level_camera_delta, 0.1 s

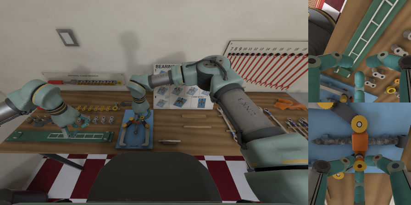R -70 504 355, 0 100 0, 51 0 86, 19, tips 0 -17 146, 15 9 146, -15 8 146. L -375 467 259, 0 100 0, -87 0 49, 24, tips 0 20 133, 17 -10 133, -17 -10 133. Base. Head 0 46. Camera 567, 0 73 69, 100 0 0

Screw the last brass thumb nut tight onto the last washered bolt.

R500508500500500500485t500512495i487492492m515491492 L500500500500500500499t500500500i500500500m500500500 B500500500
